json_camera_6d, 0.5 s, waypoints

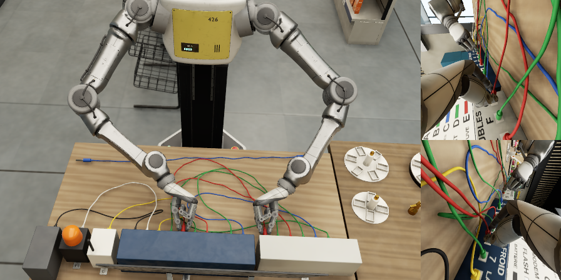R -89 289 1320, -4 99 -11, 100 4 0, 1, tips 16 38 135, 18 62 136, 7 49 67, -11 46 60. L 182 300 1319, -5 99 -11, 100 5 -1, 1, tips 16 -38 135, 17 -62 137, 7 -48 68, -11 -47 60. Base. Camera 1246, 3 -65 -76
{"right": {"position": [-0.089, 0.289, 1.320], "rotation": [-0.002, 0.109, 0.994, 0.999, 0.043, -0.003], "gripper": 0.001, "thumb": [0.016, 0.038, 0.135], "index": [0.018, 0.062, 0.136], "middle": [0.007, 0.049, 0.067], "ring": [-0.011, 0.046, 0.060]}, "left": {"position": [0.182, 0.300, 1.319], "rotation": [0.001, 0.110, 0.994, 0.999, 0.045, -0.006], "gripper": 0.001, "thumb": [0.016, -0.038, 0.135], "index": [0.017, -0.062, 0.137], "middle": [0.007, -0.048, 0.068], "ring": [-0.011, -0.047, 0.060]}, "base": [0.000, 0.000, 0.000]}

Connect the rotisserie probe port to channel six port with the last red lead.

{"right": {"position": [-0.089, 0.297, 1.312], "rotation": [-0.002, 0.109, 0.994, 0.999, 0.044, -0.003], "gripper": 0.000, "thumb": [0.019, 0.057, 0.129], "index": [0.020, 0.043, 0.129], "middle": [0.007, 0.048, 0.067], "ring": [-0.011, 0.046, 0.060]}, "left": {"position": [0.183, 0.307, 1.312], "rotation": [0.001, 0.110, 0.994, 0.999, 0.045, -0.006], "gripper": 0.000, "thumb": [0.019, -0.057, 0.128], "index": [0.020, -0.042, 0.129], "middle": [0.007, -0.048, 0.068], "ring": [-0.011, -0.046, 0.060]}, "base": [0.000, 0.000, 0.000]}
